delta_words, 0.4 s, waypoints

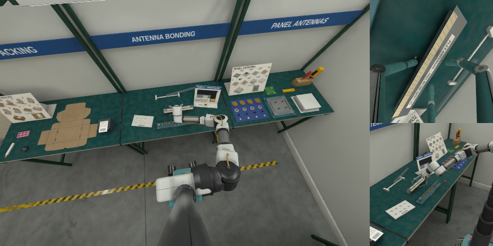R -93 1122 677, -10 82 56, -14 -57 81, 75, tips 0 -44 200, 38 22 199, -38 22 199. Base. Camera 1161, 0 91 41, 100 0 0

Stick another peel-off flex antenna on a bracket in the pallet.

R right 7 down 5 away 1 cw 7 open 1t500500499i500500500m500500500 B500500500
